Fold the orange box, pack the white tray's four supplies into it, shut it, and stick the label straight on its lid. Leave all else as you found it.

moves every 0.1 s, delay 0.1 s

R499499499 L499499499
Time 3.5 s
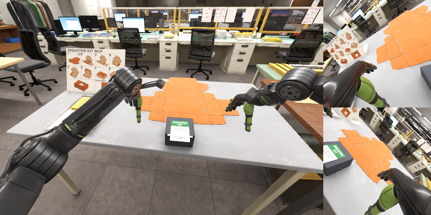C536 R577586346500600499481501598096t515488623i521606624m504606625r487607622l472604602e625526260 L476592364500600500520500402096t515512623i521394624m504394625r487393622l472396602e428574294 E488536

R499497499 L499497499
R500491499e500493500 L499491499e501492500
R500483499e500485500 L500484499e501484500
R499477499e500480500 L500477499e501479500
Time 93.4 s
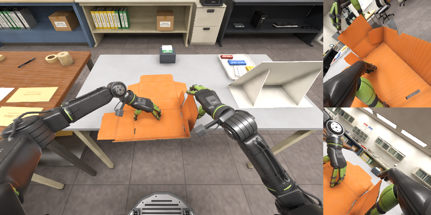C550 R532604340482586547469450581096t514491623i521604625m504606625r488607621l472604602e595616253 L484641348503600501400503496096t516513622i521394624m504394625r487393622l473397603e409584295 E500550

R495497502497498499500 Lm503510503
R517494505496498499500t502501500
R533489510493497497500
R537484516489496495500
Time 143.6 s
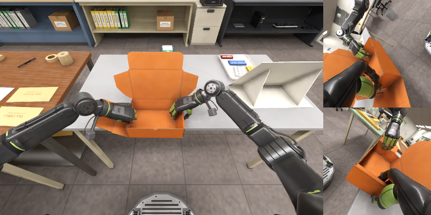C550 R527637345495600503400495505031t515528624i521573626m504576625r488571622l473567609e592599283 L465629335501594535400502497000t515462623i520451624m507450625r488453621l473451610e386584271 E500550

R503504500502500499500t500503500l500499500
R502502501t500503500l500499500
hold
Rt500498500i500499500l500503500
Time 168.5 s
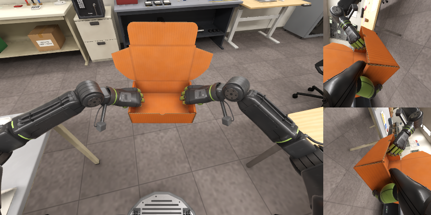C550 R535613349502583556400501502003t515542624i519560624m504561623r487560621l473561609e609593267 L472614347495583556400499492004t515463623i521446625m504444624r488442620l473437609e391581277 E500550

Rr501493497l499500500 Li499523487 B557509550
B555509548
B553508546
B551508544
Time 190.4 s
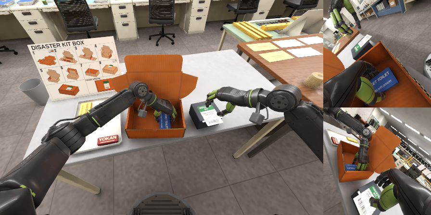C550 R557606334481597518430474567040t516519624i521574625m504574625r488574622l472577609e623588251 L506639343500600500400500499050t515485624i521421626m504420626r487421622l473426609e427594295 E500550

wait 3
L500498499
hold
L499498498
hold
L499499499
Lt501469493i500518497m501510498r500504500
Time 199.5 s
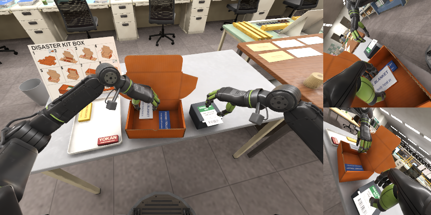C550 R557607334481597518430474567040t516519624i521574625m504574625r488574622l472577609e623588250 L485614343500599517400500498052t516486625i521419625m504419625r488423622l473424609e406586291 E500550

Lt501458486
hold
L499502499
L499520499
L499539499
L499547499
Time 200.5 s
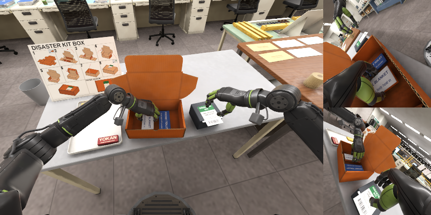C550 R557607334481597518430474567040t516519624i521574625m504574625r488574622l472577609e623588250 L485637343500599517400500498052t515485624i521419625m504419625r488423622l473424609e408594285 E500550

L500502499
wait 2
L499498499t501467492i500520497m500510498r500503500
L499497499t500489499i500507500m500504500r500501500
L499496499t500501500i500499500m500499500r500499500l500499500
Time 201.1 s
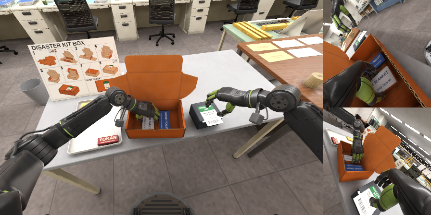C550 R557607334481597518430474567040t516519624i521574625m504574625r488574622l472577609e623588251 L485639342500599517400500498052t515486625i521419625m504418625r488423622l473424609e408595285 E500550

L499493499t500503500i500497500m500497500r500497500l500496500
L499474499t500504500i500495500m500495500r500494500l500494500
L498453499t500511499i500490500m500490500r500490500l500490500
L493445499t500508500i500494500m500495500l500492500
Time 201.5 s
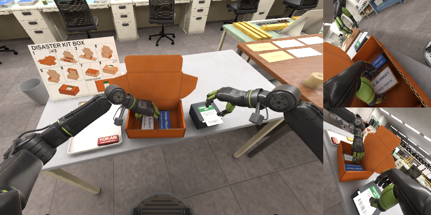C550 R557607334481597518430474567040t516519624i521574625m504574625r488574622l472577609e623588250 L485631342500599517400500498061t515490625i521414626m504414626r488418622l473418609e407591287 E500550

L484450498500499500500t500503500i500500499m500500499r500495500
L467467498500498500500i500503500
L451485498500497500500t500498500m500502500l500498500
L443496498499496500500
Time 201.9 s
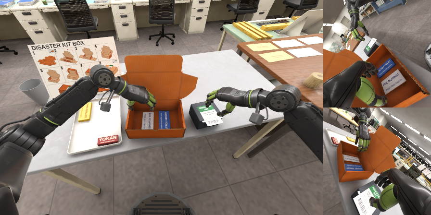C550 R557607334481597518430474567040t516519624i521574625m504574625r488574622l472577609e623588250 L475614342499598518400500496069t515496625i521412625m504411625r487412622l473412609e398585284 E500550

L442499498499496500500
L443500498500497500500e471487473
L444500499500497500500
L444500505500496500500
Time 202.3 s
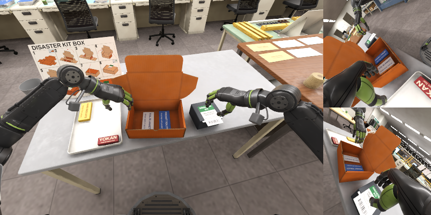C550 R557607334481597518430474567040t516519624i521574625m504574625r488574622l472577609e623588251 L450613342499598517400500491068t515495624i521412626m504412625r487412622l473412609e385579273 E500550

L445502511500496500500
L446503516500496500500
L448504520500496500500
L449504522500496501500
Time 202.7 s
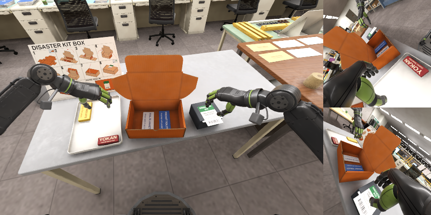C550 R557607334481597518430474567040t516519624i521574625m504574625r488574622l472577609e623588251 L426614348498598517401501485068t515495624i521412626m504412625r487412622l473412609e382577270 E500550

L451505521500496501500
L455512519500496501500
L463518516500497501500
L480514508
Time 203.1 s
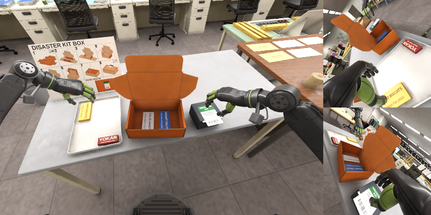C550 R557607334481597518430474567040t516519624i521574625m504574625r488574622l472577609e623588251 L405619357497599517402501479068t515495624i521412626m504412625r487412622l473412609e386577275 E500550

L494504502
L500499499
hold
hold
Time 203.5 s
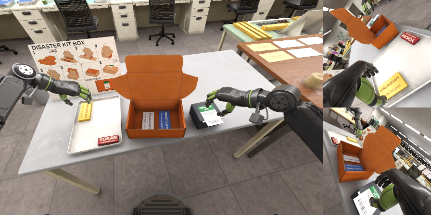C550 R557607334481597518430474567040t516519624i521574625m504574625r488574622l472577609e623588250 L402622359496599517402500479068t515495624i521412626m504412625r487412622l473412609e386577276 E500550

hold
L500515500500499500500l499498499
L500531500
L500534499
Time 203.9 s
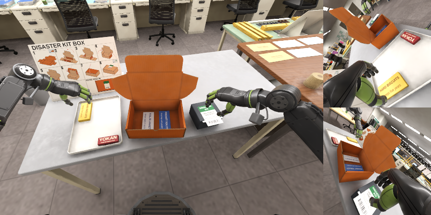C550 R557607334481597518430474567040t516519624i521574625m504574625r488574622l472577609e623588251 L402624359496599517402500478068t515495624i521412626m504412625r487412622l473412609e387578276 E500550

L500528500
L500521500
L501515499
L500507499
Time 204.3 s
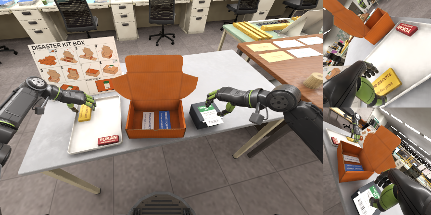C550 R557607334481597518430474567040t516519624i521574625m504574625r488574622l472577609e623588250 L402638359496599517402500478067t515494624i521412626m504412625r487412622l473413610e390583277 E500550

L500502499
hold
Lt500501500
Lt500495500i500505500m500506500r500506500l499501499
Lt500489500i500511500m500512500r500512500l499508499
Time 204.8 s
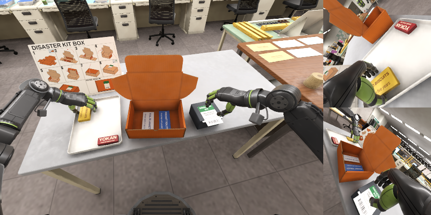C550 R557607334481597518430474567040t516519624i521574625m504574625r488574622l472577609e623588251 L402640359496599517402500478067t515494625i521412626m504412625r487412622l473413610e390583277 E500550

Lt500489500i500511500m500512500r500512500l499507499
Lt500489500i500512500m500511500r500511500l499505498
Lt500493499i500502499m500501499r500501500l500502499
Lt501475495i500509498m500504498r500503499
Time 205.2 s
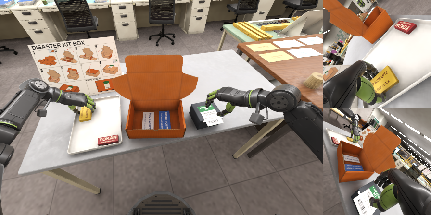C550 R557607334481597518430474567040t516519624i521574625m504574625r488574622l472577609e623588251 L402639359496599517402500478051t515489625i521423626m504423626r487424622l472422609e390583277 E500550

Lt503459488i499516496m501508497r500505499
Lt503458487i499521496m501511497
L501496499t502458486i500525494m501515496r501506499l500503500e498496500
L500485499
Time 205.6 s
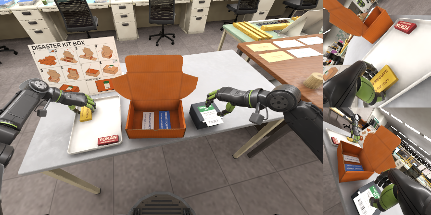C550 R557607334481597518430474567040t516519624i521574625m504574625r488574622l472577609e623588250 L402640359496599517402500478049t517485624i520421625m504421625r487422622l473423609e390583276 E500550

L500471499l500503500
L501454498t501458486i499525495
L505444496
L521452490500501500500
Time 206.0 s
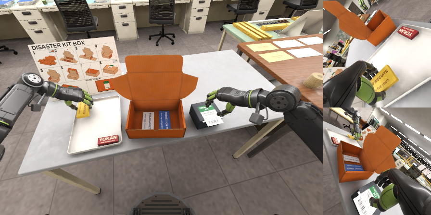C550 R557607334481597518430474567040t516519624i521574625m504574625r488574622l472577609e623588250 L402625359496598517403500478049t517485624i521421625m504421625r488422622l473426609e386577275 E500550

L540468482500503500500
L552484476500504499500e491499487
L556492475500505499500
L558497475499505500500
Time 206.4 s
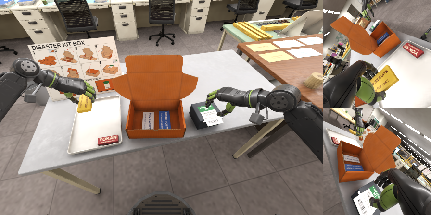C550 R557607334481597518430474567040t516519624i521574625m504574625r488574622l472577609e623588251 L420613351497598517402500482049t517485624i521421626m504421625r488422622l473427609e382576270 E500550

L559498477500504500500
L561499484500504499500
L562500491500504499500
L563499497500503499500t500458486
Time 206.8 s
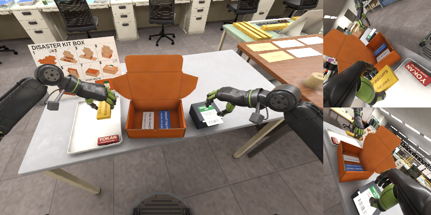C550 R557606334481597518430474567040t516519624i521574625m504574625r488574622l472577609e623588251 L446613343498599517401500489049t517485624i521421626m504421625r488422622l473427609e387580274 E500550

L563500499500503500500
L563500500500503500500
L563500500500503500500
L562499501501503499500e538505529
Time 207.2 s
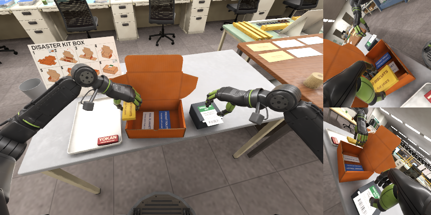C550 R557607334481597518430474567040t516519624i521574625m504574625r488574622l472577609e623588251 L473613342499599517400500493049t516485624i521421626m504421625r488422622l473427609e401585287 E500550

L562499501501503499500
L562500500501503500500
L558500500
L535499500500501499500
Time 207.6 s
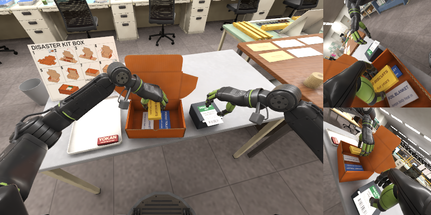C550 R557606334481597518430474567040t516519624i521574625m504574625r488574622l472577609e623588251 L498614343499599517400500497049t516485624i521421626m504421625r488422622l473427609e415586296 E500550

L511499499500501499500
hold
hold
hold
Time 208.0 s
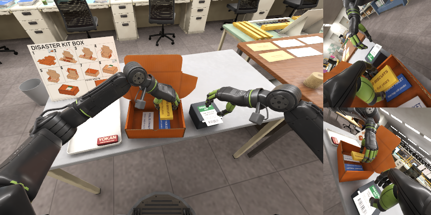C550 R557606334481597518430474567040t516519624i521574625m504574625r488574622l472577609e623588251 L507614343500599517400500499049t516485624i521421626m504421625r488422622l473427609e422586299 E500550

Lt500459487i499524495
L500509499
L499527499
L498539499
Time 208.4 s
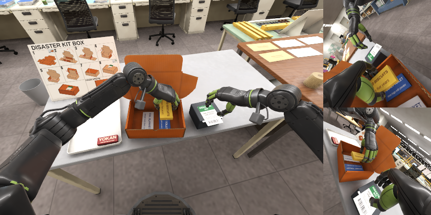C550 R557606334481597518430474567040t516519624i521574625m504574625r488574622l472577609e623588251 L507616343500599517400500499049t515485624i521421626m504421625r488422622l473427609e422587298 E500550

L498540500
L499533499
L500522499
L499512499
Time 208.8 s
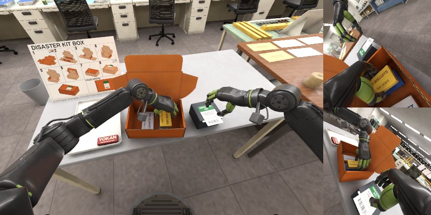C550 R557606334481597518430474567040t516519624i521574625m504574625r488574622l472577609e623588251 L507632343500599517400500499049t515485624i521421626m504421625r488421622l473427609e423594294 E500550

hold
hold
hold
hold
hold
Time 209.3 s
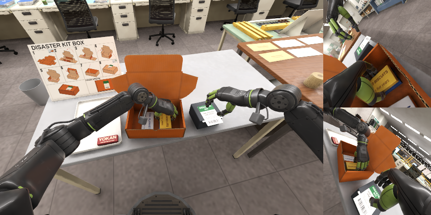C550 R557606334481597518430474567040t516519624i521574625m504574625r488574622l472577609e623588251 L507635343500599517400500499049t515485624i521421626m504421625r488421622l473427609e423595293 E500550

hold
L499498499
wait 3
L499498499t500479496i500512498m500507499r500503499
Lt500501500i500501500m500501500r500501500
L499497499t500502500i500498500m500498500r500498500l500498500
L499492499t500503500i500495500m500496500r500495500l500495500
L499471499t500509499i500490500m500490500r500490500l500486500
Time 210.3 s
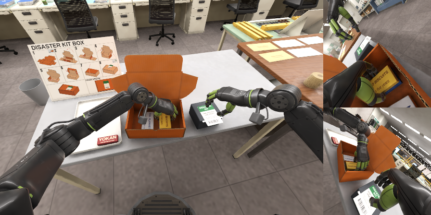C550 R557606334481597518430474567040t516519624i521574625m504574625r488574622l472577609e623588251 L506635343500599517400500499054t515488625i521420626m504420626r487420622l473425609e423595293 E500550

L497450499500498500500t500507500i500492500m500493500r500494500l500489500
L485448498499489499500t500502500i500499500m500499500r500498500l500494500
L471459497498480499500t500498500r500501500l500498500
L460477498497472499500t500497500
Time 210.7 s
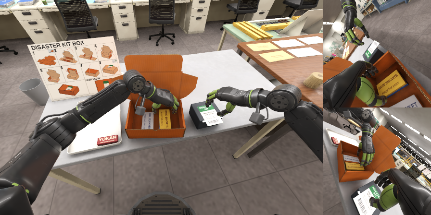C550 R557606334481597518430474567040t516519624i521574625m504574625r488574622l472577609e622588250 L502616342499599516401501487066t515494624i521413626m504414626r487413622l473413609e416588295 E500550

L455492498496467498500
L453499498496465498500
L453500498497465498500
L453501498497466498500
